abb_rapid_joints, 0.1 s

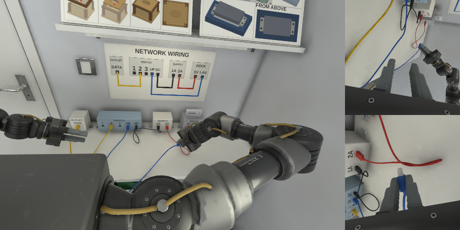R joints 101 73 -118 116 -39 -15 -3, 527 -405 74, 52 22 -82, -62 -56 -55, 13. L joints 79 44 -98 117 -16 -2 -21, 501 35 138, 20 -88 -43, 0 -44 90, 27. Torso joints 685. Base. Camera -46 -238 654, 81 -15 -57, -11 -99 11
T_ROB_R: MoveAbsJ [100.6,72.8,-117.8,116.2,-39.0,-14.6,-2.6], vmax, fine, tool0;
T_ROB_R: g_MoveTo 13.0;
T_ROB_L: MoveAbsJ [78.6,43.6,-97.6,116.6,-15.6,-1.5,-20.8], vmax, fine, tool0;
T_ROB_L: g_MoveTo 27.0;
Set_torso [685.3];
Set_base [0.0,0.0,0.0];

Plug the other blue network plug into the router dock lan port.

T_ROB_R: MoveAbsJ [92.2,74.1,-115.7,117.6,-19.7,-7.9,-14.6], vmax, fine, tool0;
T_ROB_R: g_MoveTo 0.0;
T_ROB_L: MoveAbsJ [71.1,40.6,-95.8,112.8,-7.1,1.8,-25.0], vmax, fine, tool0;
Set_base [-0.1,0.0,0.0];
